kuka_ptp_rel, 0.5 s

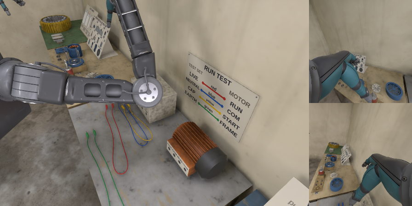R joints 51 65 -2 119 -93 89 -146, 461 -306 594, 19 36 -92, 95 18 26, 72, tips 15 -12 123, 15 105 124, 6 43 75, -10 41 66. L joints 53 46 -5 104 67 -90 33, 574 318 561, 20 -47 -86, -98 -2 -22, 96, tips 15 12 123, 21 -106 124, 4 -106 125, -13 -107 122. Torso joints 449. Base. Camera -310 -702 840, 73 20 -65, 26 -96 0

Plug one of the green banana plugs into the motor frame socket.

R: PTP_REL {A1 -4.08, A2 -1.74, A3 -1.89, A4 0.64, A5 1.54, A6 -8.25, A7 11.63}
R: GRIP(71.9)
L: PTP_REL {A1 -0.16, A2 0.01, A3 0.05, A4 0.06, A5 -0.02, A6 0.08, A7 -0.02}
SET_torso({t1 0.8})
